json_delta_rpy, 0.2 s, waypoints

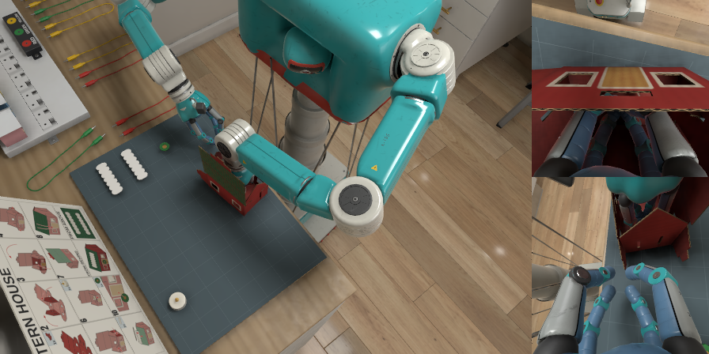R 341 -46 78, -10 66 -75, 57 -58 -58, 21, tips 0 -18 124, 17 0 123, 0 17 123, -17 0 123. L 382 76 22, 3 0 -100, -75 66 -2, 0, tips 0 5 122, 6 0 122, 0 -5 122, -6 0 123. Base. Camera 707 453 1017, -35 -31 -88, -71 70 4

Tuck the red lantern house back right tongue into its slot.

{"right": {"position": {"x": -0.1, "y": 1.4, "z": -2.8}, "rotation": {"roll": -0.4, "pitch": 1.8, "yaw": -2.0}, "thumb": {"thumb_x": 0.0, "thumb_y": 0.8, "thumb_z": -0.9}, "index": {"index_x": 0.3, "index_y": 0.0, "index_z": 0.1}, "middle": {"middle_x": 0.0, "middle_y": -0.7, "middle_z": -0.1}, "ring": {"ring_x": 0.6, "ring_y": 0.0, "ring_z": -0.5}}, "left": {"position": {"x": -0.2, "y": 0.7, "z": -3.4}, "rotation": {"roll": 0.1, "pitch": 0.0, "yaw": 0.1}, "thumb": {"thumb_x": 0.0, "thumb_y": -27.9, "thumb_z": -24.1}, "index": {"index_x": -37.0, "index_y": 0.0, "index_z": -38.1}, "middle": {"middle_x": 0.0, "middle_y": 37.8, "middle_z": -39.0}, "ring": {"ring_x": 37.8, "ring_y": 0.0, "ring_z": -38.5}}}
